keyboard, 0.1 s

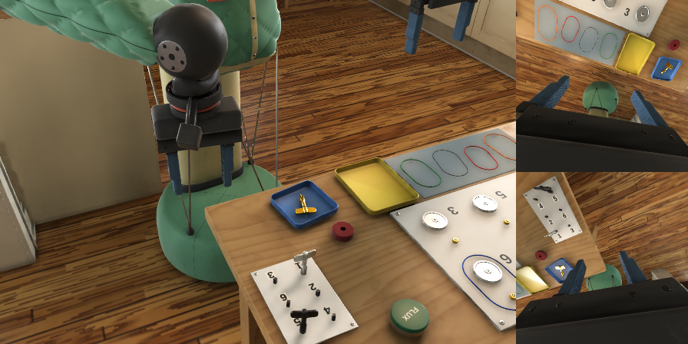R -81 432 535, -1 100 1, -97 0 -25, 60. L 330 353 852, 0 100 0, -88 0 -48, 110. Camera 628, 0 61 79, 100 0 0

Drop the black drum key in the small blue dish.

R> d17 f9 s14 e1
